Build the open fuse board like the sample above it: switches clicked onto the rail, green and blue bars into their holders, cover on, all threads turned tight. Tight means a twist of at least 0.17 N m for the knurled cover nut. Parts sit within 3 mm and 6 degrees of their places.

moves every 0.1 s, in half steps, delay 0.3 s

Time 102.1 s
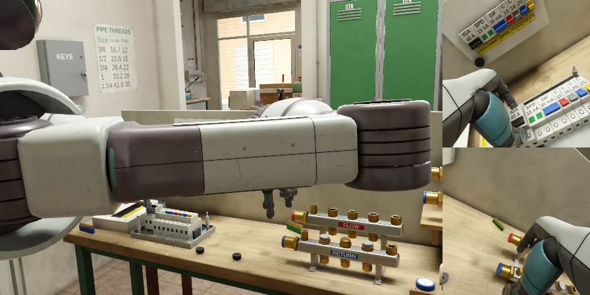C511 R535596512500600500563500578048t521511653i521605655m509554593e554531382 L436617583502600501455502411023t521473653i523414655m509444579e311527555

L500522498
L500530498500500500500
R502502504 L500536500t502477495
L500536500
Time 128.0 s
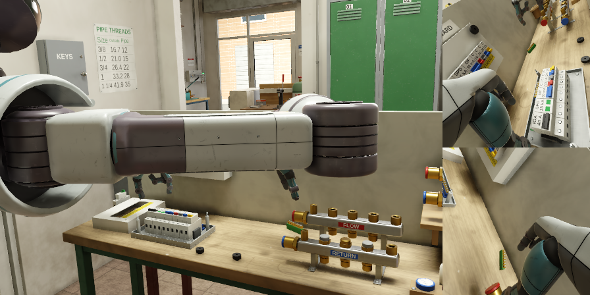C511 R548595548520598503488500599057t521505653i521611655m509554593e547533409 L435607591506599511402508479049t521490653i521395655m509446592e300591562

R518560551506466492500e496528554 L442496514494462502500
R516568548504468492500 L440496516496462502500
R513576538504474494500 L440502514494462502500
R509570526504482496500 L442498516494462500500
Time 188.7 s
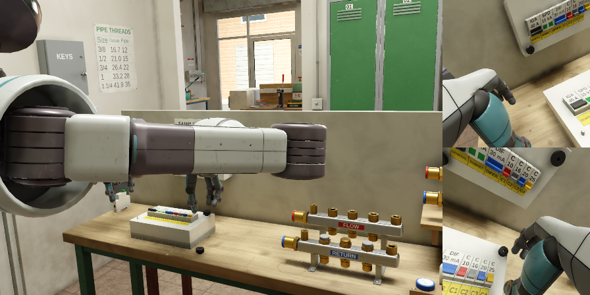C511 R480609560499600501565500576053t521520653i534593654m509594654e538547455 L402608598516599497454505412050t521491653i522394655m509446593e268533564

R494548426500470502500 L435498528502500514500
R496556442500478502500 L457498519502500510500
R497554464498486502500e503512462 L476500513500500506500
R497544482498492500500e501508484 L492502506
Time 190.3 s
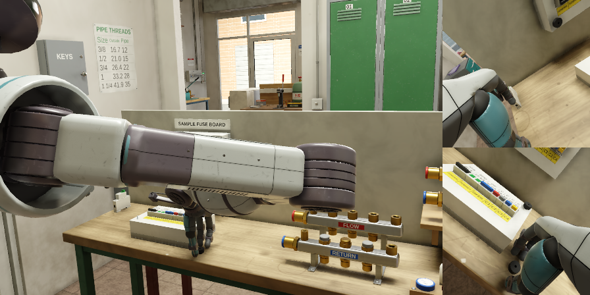C511 R477633535499600501535500594042t522527653i534589654m509588654e544554426 L378606609500600500453500412050t521491653i522394655m509446593e256530554

Rt500504500m500496500
Rt500504500i500496500m500495500
Rt500504500i500496500m500495500
Rt500504500m500495500
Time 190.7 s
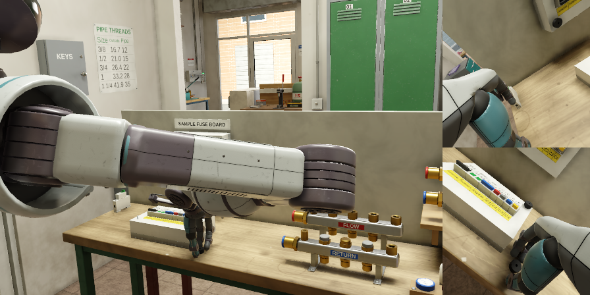C511 R477634535499600501535500594032t522531653i534584654m509582654e544554425 L378606609500600500453500412050t521491653i522394655m509446593e256530554

Rt500504500i500496500m500495500
Rt499505500i500496500m500495500
Rt499500500m501500500
Ri500496501m500501500
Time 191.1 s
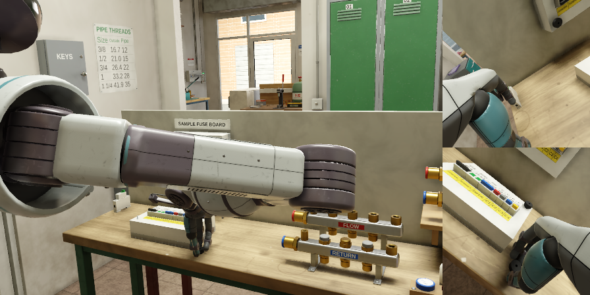C511 R477634535499600501535500594022t522536653i534580654m509576654e544554426 L378606609500600500453500412050t521491653i522394655m509446593e256530554

Ri500496500
Ri500495500
Rt500503500i500499500m500499500
Rt501510498i499497499m500496499
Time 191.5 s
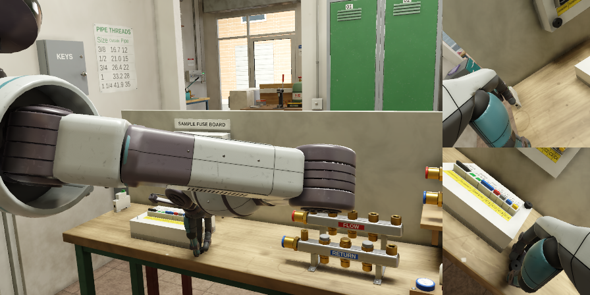C511 R477634535499600501535500594020t521536654i534576655m509576655e544554426 L378606609500600500453500412050t521491653i522394655m509446593e256530554

Rt502513497i499495498m500494498
Rt501511497i499495498m500495498
Rt501511497i499494498
Rt501513496i499493498m499494497
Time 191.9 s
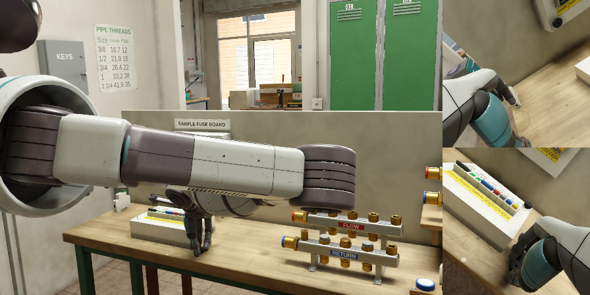C511 R477634535499600501535500594017t521538654i534574655m509575655e544554426 L378606609500600500453500412050t521491653i522394655m509446593e256530554

hold
hold
Rt502512497
hold
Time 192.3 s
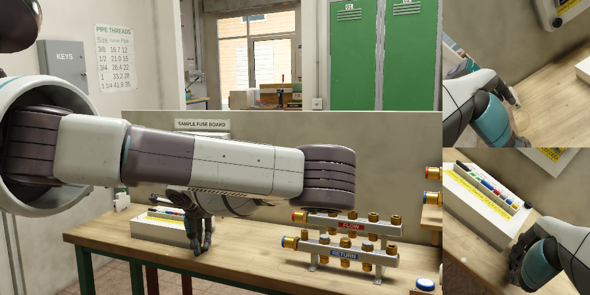C511 R477634535499600501535500594015t521539653i534574655m509575654e544554426 L378606609500600500453500412050t521491653i522394655m509446593e256530554

hold
R500480500
R498458496e504478498
R486444484500498500500e506472492
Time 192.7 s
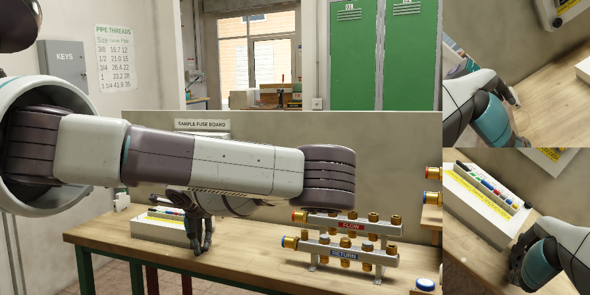C511 R477634535499600501535500594015t521539653i534573655m508575654e544554426 L378606609500600500453500412050t521491653i522394655m509446593e256530554

R469444471500492500500e506474488
R449448472500480500500
R437456482498470500500
R436466500498464500500t502515496m500493497
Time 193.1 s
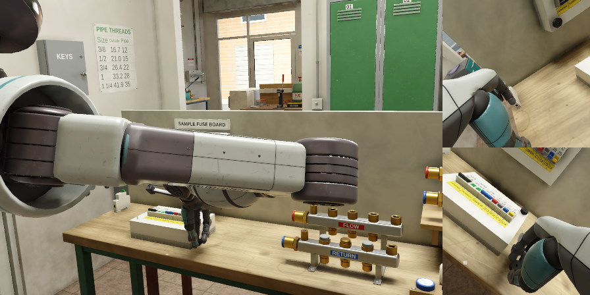C511 R475625533499600501534500594015t521538653i534573655m508575654e545551425 L378606609500600500453500412050t521491653i522394655m509446593e256530554

R440476516500462500500t502516495i498492497m500492497
R445484526500462502500t502518495i498491497e495486540
R449488530498462502500e495484544
R451488534500462500500m500491496e494484548
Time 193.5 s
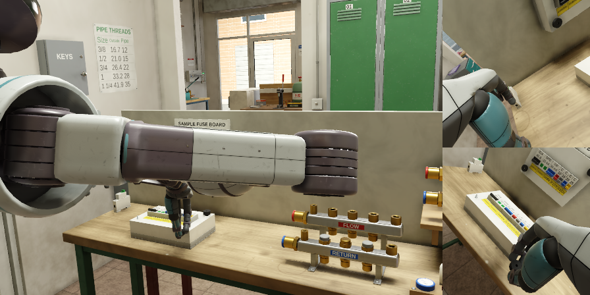C511 R462616530499600501512500599015t521539653i534573655m509575654e545547426 L378606609500600500453500412050t521491653i522394655m509446593e256530554

R451490536500464500500t503518495
R451492540500464502500
R455494541500462502500
R457496543500462502500t503516495i499492497m499492496
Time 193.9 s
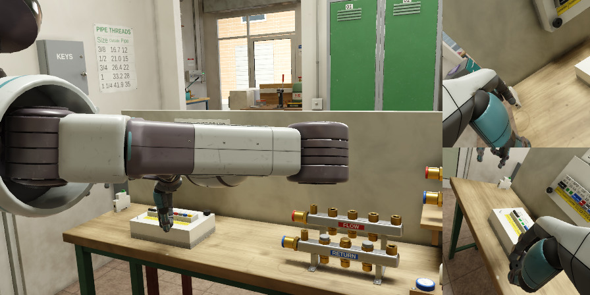C511 R451614537499600500484500599015t521539653i533573654m509575654e544545436 L378606609500600500453500412050t521491653i522394655m509446593e256530554

R455496543500464502500t503518495i499491497m499491496e482480561
R455498545500464502500
R457494547500462500500
R457500547500462500500
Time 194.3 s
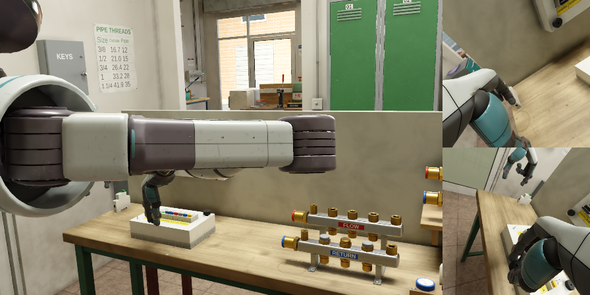C511 R443612545499600500461500592015t521539653i534573654m509575654e541542448 L378606609500600500453500412050t521491653i522394655m509446593e256530554

R460498549500462502500
R460500551500462502500
R462500553502464500500
R466502551500466500500e464504563
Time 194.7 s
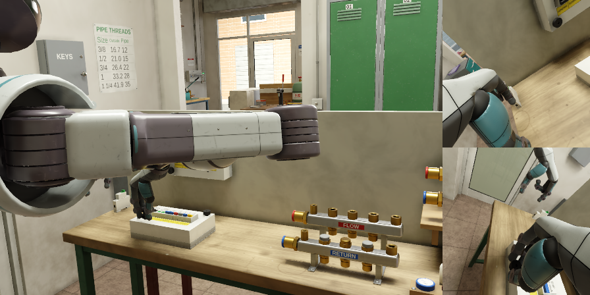C511 R433612556499600499435500576014t521539653i534573654m509575654e536538462 L378606609500600500453500412050t521491653i522394655m509446593e256529554

R471502547500470500500e466508555
R479500541502476502500e471512543
R487500532502484502500
R495500518
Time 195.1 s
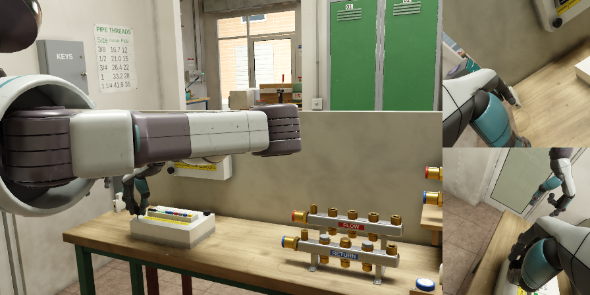C511 R425612567499600499417500556014t521539653i534573654m509575654e529539476 L378606609500600500453500412050t521491653i522394655m509446593e256530554

R500498506500498500500
Rt502512497i498494498m500494498
R500500498 L500500500
hold
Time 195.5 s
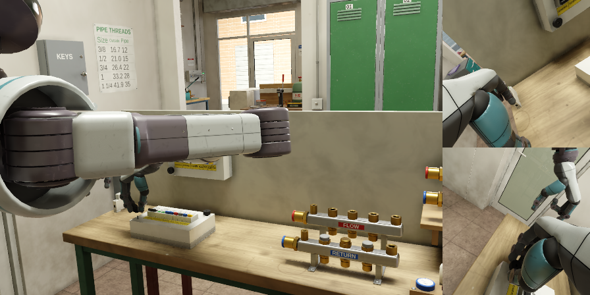C511 R423612573499600500412499548014t521539653i534573654m509575654e524541483 L378606609500600500453500412050t521491653i522394655m509446593e256530554

Ri499494498
R500506500
R500518500500502498500
R498526500
R498526500
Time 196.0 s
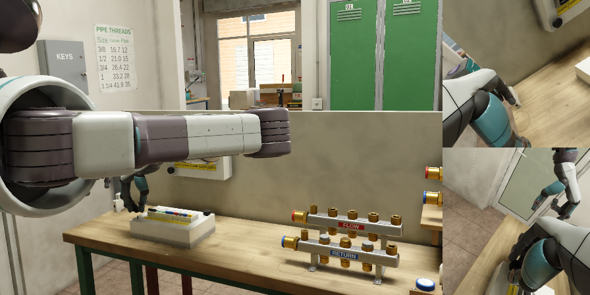C511 R423612573499600499412499548015t521538653i534573654m509575654e524541483 L378606609500600500453500412050t521491653i522394655m509446593e256530554

R500520500
Rt503514496
Rt503513496
Rt503515496m499493497
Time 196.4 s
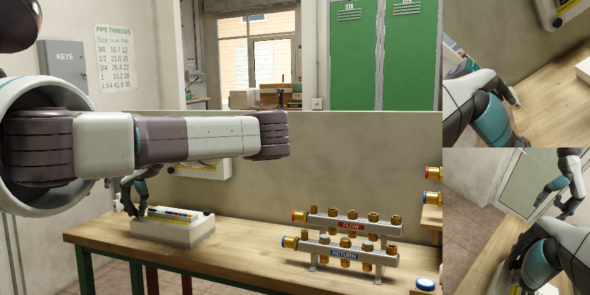C511 R423616573499600499413500549015t521538653i534573654m509575654e524543483 L378606609500600500453500412050t521491653i522394655m509446593e256530554

Rt503517495i499493498m499492497
Rt502509498i499497499m500496499
R500500502500502500500t500499500i500501500m501500500
R490500498500500500500m500501500
R470500491500494498500i500501500m500501500
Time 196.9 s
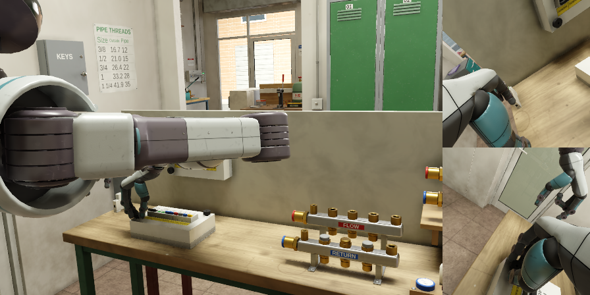C511 R423617573499600499413500549015t521538653i534572654m509575654e524544483 L378606609500600500453500412050t521491653i522394655m509446593e256530554

R454500491500488500500t501500500i500501500m500501500
R450498502500484500500t501502499i500502500m500502500e473500533
R459500517500484500500t500502499i500505500m500506500
R475498535502486500500t498501498i500508500m500507500
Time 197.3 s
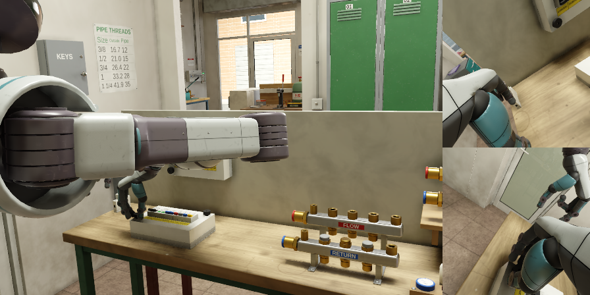C511 R419618572500600499411500546023t521532654i534574654m509576654e523544484 L379606609500600500453500412050t521491653i522394655m509446593e256530554

R497502540500486500500i500507500
R521500537500484500500t495498499
R535500521500484500500t494495500
R544502501500486500500t495493501
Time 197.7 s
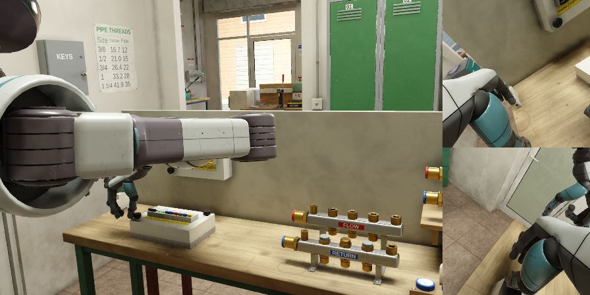C511 R412618575500600500407500537026t525535653i534580654m509582654e517545491 L378606609500600500453500412050t521491653i522394655m509446593e256530554

R539502483500486500500t497490502i500501500e519504477
R529502467500486500500t500489503e521502475
R509500458500484500500t503492502e517502479
R491500458500486500500t505496501e510502490
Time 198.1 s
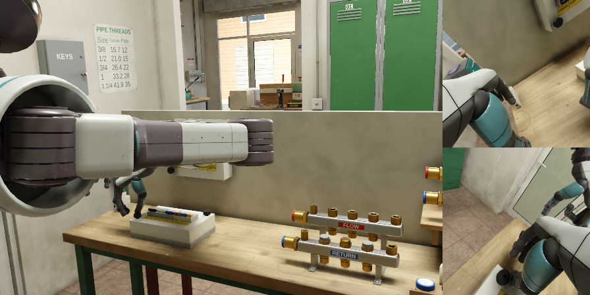C511 R418617579500600499404500527026t518536651i534582654m510583654e516548492 L378606609500600500453500412050t521491653i522394655m509446593e256530554

R473500471500486500500t503502500e496502504
R462500487500486500500t503504500e483504519
R462498507500486500500t501505500e473504529
R469500523498486500500t500508499e465508537
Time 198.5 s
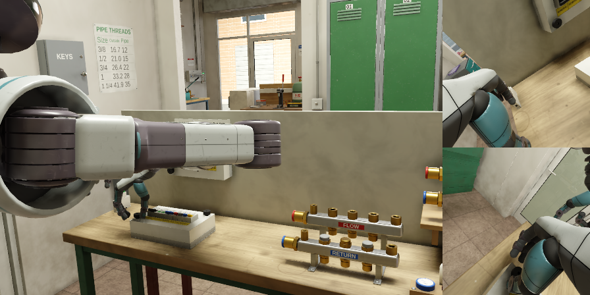C511 R420618571500600500402500518037t519526654i534583654m510583654e519548488 L379606609500600500453500412050t521491653i522394655m509446593e256530554

R483500537500484500500t496508499e467508535
R505502542500484500500t492507499
R527502535500486500500t490501499
R541504519500486500500t492496500
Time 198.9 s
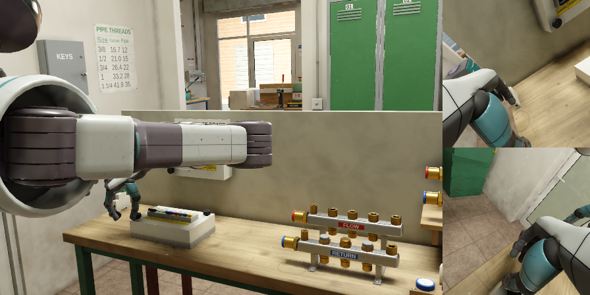C511 R412618571500600499400500506032t529531654i534583654m510583654e515549493 L378605609500600500453500412050t521491653i522394655m509446593e256530554

R544504497500484500500t495493501
R537502475500484500500t499491502
R523500463500490500500t502491502e521496479
R503500458500496500500t506494501e519492479
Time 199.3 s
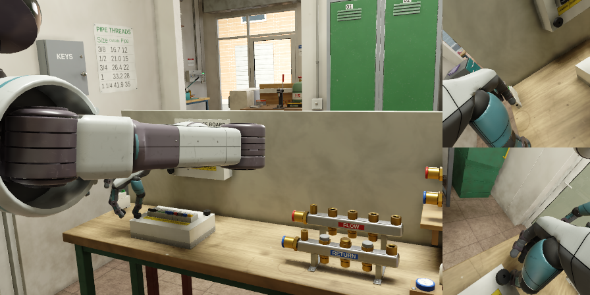C511 R417618577500600500400500495024t517539651i534583654m510583654e511551497 L378606609500600500453500412050t521491653i522394655m509446593e256530554

R481500465t507499501
R465500479t507502500
R458502497t506506500
R461500519t503509499
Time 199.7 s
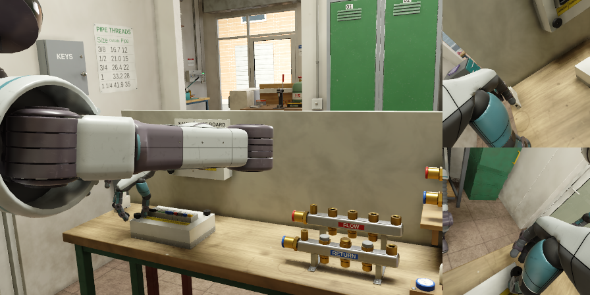C511 R420618570500600500401500489037t517526654i534583654m510583654e515551492 L379606609500600500453500412050t521491653i522394655m509446593e256530554

R475500537t499510499
R497500546t493508498e475498527
R521502541t490502499
R541504527t490496500
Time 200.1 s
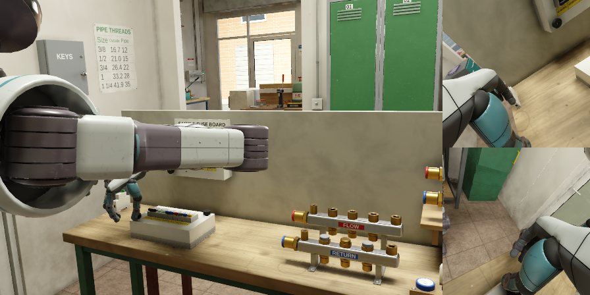C511 R413618570500600500401500489033t530530654i534583654m510583654e513552495 L379605609500600500453500412050t521491653i522394655m509446593e256530554

R546504505t493492501
R541502481t497489502
R523500465t501489502
R503500458t505492502e523494477
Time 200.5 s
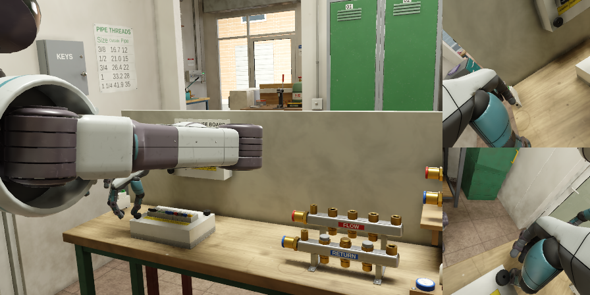C511 R416618577500600500401500489022t519541651i534583654m510583654e510552498 L378606609500600500453500412050t521491653i522394655m509446593e256530554

R481500463t507497501e512492490
R465500477t507502501
R458500499t505506500
R463500521t502508500
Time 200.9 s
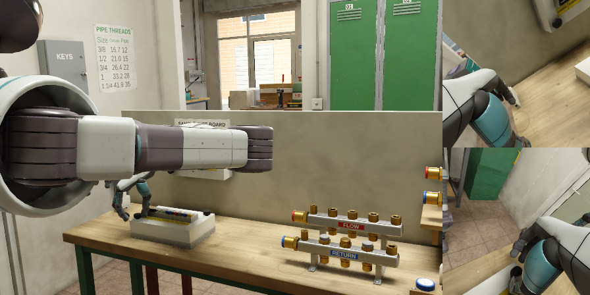C511 R420618570500600500401500489038t516525653i534583654m510583654e515552492 L379606609500600500453500412050t521491653i522394655m509446593e256530554

R477500537t498509499
R497500546t493507499
R521502543t489502499e486496512
R541504527t490496500
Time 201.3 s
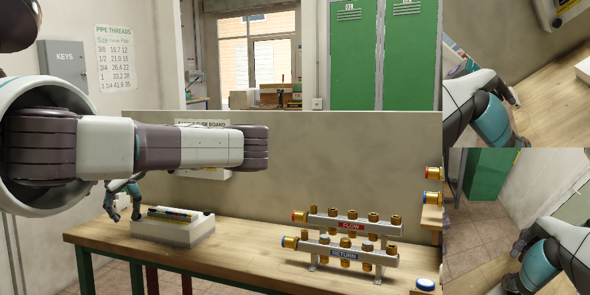C511 R413618570500600500401500489034t531529654i534583654m510583654e513552495 L378605609500600500453500412050t521491653i522394655m509446593e256530554

R546502505t493492501
R541504481t497490502
R525502465t501490502
R503500458t505493501
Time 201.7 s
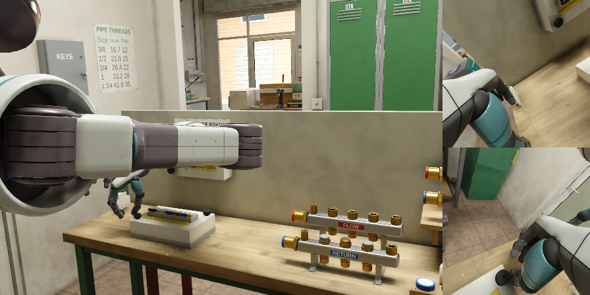C511 R415618576500600500401500489022t520541652i534583654m510583654e510551498 L378606609500600500453500412050t521491653i522394655m509446593e256529554

R481500465t507497501e512494490
R465500477t507502500
R460500499t506505500
R461500521t503509499
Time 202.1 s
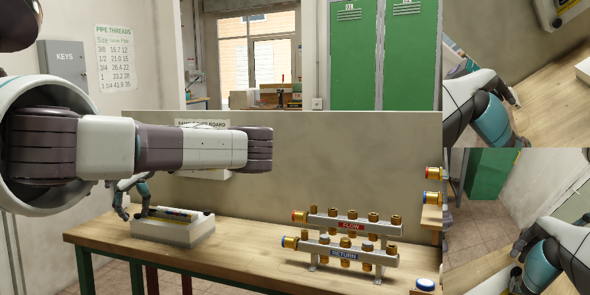C511 R420618570500600500401500489038t516525654i534583654m510583654e515552492 L379606609500600500453500412050t521491653i522394655m509446593e256529554

R475500537t499510499
R497500544t493509498
R519500543t489506499
R539502529t487498500e502496500
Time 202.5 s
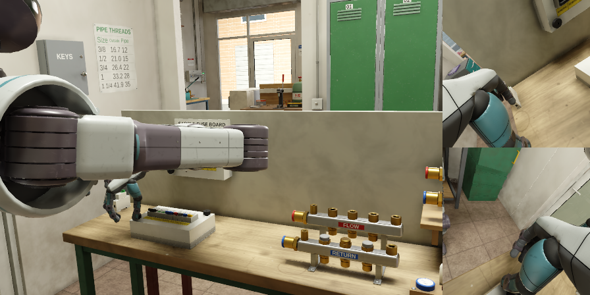C511 R413618570500600500401500489038t532525654i534583654m510583654e512552495 L379605609500600500453500412050t521491653i522394655m509446593e256530554

R540504513t490493501
R528504503t493489502
Rt498487502
Rt501491502
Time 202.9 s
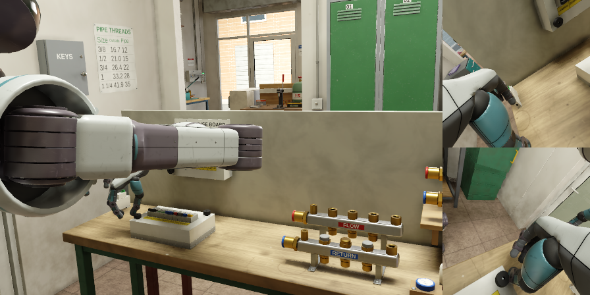C511 R416618577500600500401500489019t520544650i534583654m510583654e510552498 L378606609500600500453500412050t521491653i522394655m509446593e255530554

Rt503495501
Rt504501500
Rt504504500
R500500502
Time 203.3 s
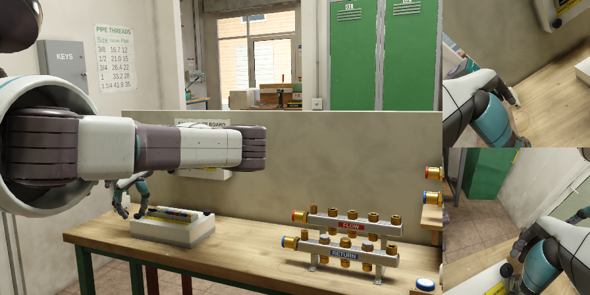C511 R419618576500600500401500489034t517529653i534583654m510583654e511552496 L379606609500600500453500412050t521491653i522394655m509446593e256530554

R498500500t503504500
Rt503504500
Rt503505499
hold
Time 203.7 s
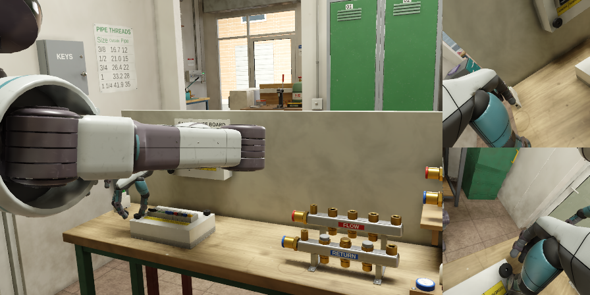C511 R418618577500600500401500489033t520530653i534583654m510583654e511552497 L379606609500600500453500412050t521491653i522394655m509446593e256530554

R500500496t503506499
R508500486
R515500472t503506499
R511500464
R499500462t507506500
R483498465t510507500e510494492
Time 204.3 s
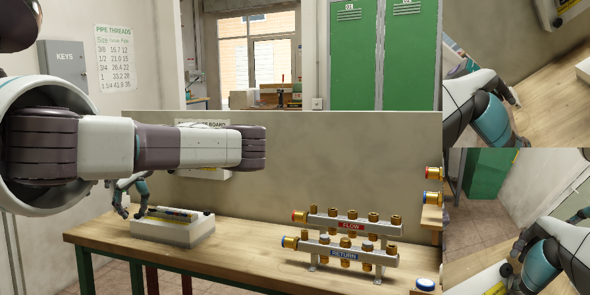C511 R419618576500600500401500489032t519531653i534583654m510583654e511552496 L378606609500600500453500412050t521491653i522394655m509446593e256530554

R471500471t511511499
R464500487t507512498
R462500503t502508498
R471500519t498499500
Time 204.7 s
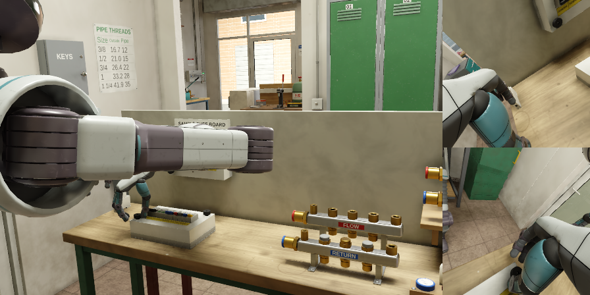C511 R420618570500600500401500489036t521527654i534583654m510583654e515552492 L379606609500600499453500412050t521491653i522394655m509446593e256530554

R481502527t495495501
R495500532t495494501
R505500532e485496516
R521500527t497495500
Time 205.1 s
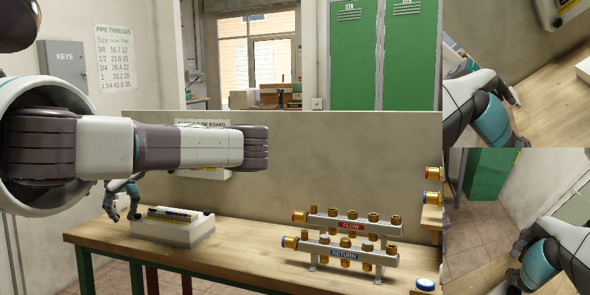C511 R412618570500600500401500489024t527539652i534583654m510583654e512552495 L378606609500600500453500412050t521491653i522394655m509446593e256530554

R529502519t498495501
R534502507t498493501
R536502493t500494501
R535500481
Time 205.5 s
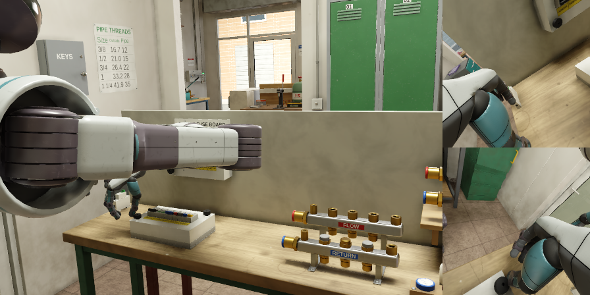C511 R413618576500600500401500489026t522537652i534583654m510583654e509552499 L378606609500600500453500412050t521491653i522394655m509446593e256530554

R531500475t503497501
R519502483t503499501e515494484
R510502496t501502500
Rt501503500
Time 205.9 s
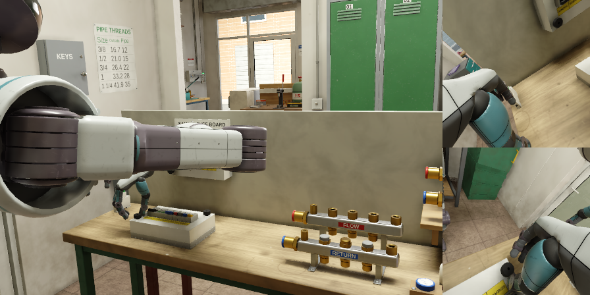C511 R420618576500600500401500489033t519530653i534583654m510583654e512552495 L379606609500600500453500412050t521491653i522394655m509446593e256530554

R500504500
hold
Rt500503499
Rt500504499m500498500
